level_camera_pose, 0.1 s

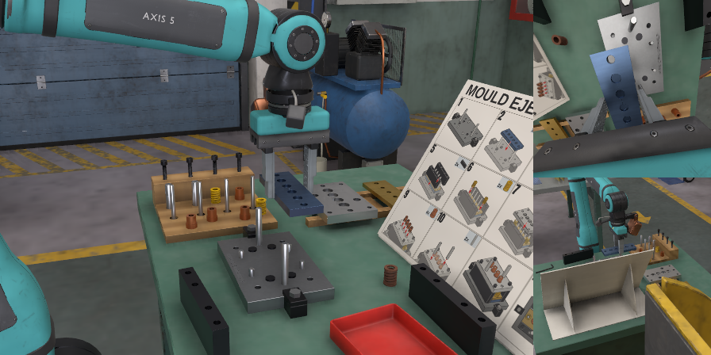R 33 311 825, 0 100 1, -96 0 -29, 52. Camera 431, 0 34 94, 100 1 0
R508578456500600501404500471052

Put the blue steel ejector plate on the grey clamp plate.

R502577445500600500404500472042
